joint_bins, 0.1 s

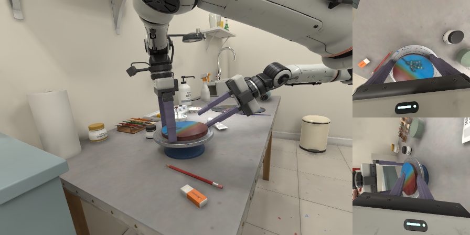R joints 79 -14 -87 76 -126 36 -62, 423 370 97, 24 84 -49, -13 -47 -87, 40. L joints -20 114 12 92 -66 80 -84, 410 502 79, 0 -2 -100, 100 -1 0, 128. Torso joints 190. Camera -113 575 261, 95 -18 -26, -21 -97 -8

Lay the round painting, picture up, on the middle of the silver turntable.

128 129 128 129 128 128 128 78 129 127 128 128 128 128 127 255 128
